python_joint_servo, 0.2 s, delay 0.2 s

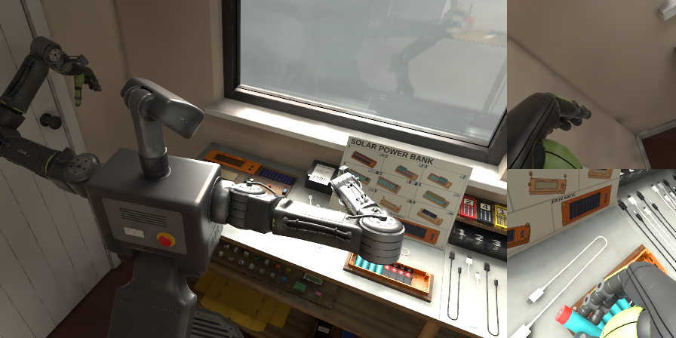R joints 60 107 -78 124 60 -73 109, 291 -519 104, 5 20 -98, 18 -97 -19, 13, tips 16 32 124, 23 60 126, 7 60 125, -10 43 56, -22 42 51. L joints 110 83 -67 102 89 -96 18, 401 445 395, 0 0 -100, -100 0 0, 96, tips 15 12 123, 21 -106 124, 4 -106 125, -13 -107 122, -28 -104 102. Torso joints 390. Base. Camera -603 -381 1006, 77 17 -62, 24 -97 3
right.servo_j([1.043, 1.862, -1.355, 2.164, 1.042, -1.280, 1.900])
right.gripper.move(0.013)
right.move_thumb(0.016, 0.032, 0.124)
right.move_index(0.023, 0.060, 0.126)
right.move_middle(0.007, 0.060, 0.125)
right.move_ring(-0.010, 0.043, 0.056)
right.move_little(-0.022, 0.042, 0.051)
left.servo_j([1.923, 1.451, -1.172, 1.776, 1.559, -1.683, 0.318])
left.gripper.move(0.096)
left.move_thumb(0.015, 0.012, 0.123)
left.move_index(0.021, -0.106, 0.124)
left.move_middle(0.004, -0.106, 0.125)
left.move_ring(-0.013, -0.107, 0.122)
left.move_little(-0.028, -0.104, 0.102)
torso.move(0.390)
base.move(0.000, 0.000, 0.000)

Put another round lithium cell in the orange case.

right.servo_j([1.044, 1.963, -1.492, 1.906, 1.141, -1.107, 1.867])
right.gripper.move(0.000)
right.move_thumb(0.017, 0.045, 0.120)
right.move_index(0.022, 0.052, 0.123)
right.move_middle(0.006, 0.053, 0.122)
right.move_ring(-0.010, 0.044, 0.056)
right.move_little(-0.021, 0.041, 0.052)
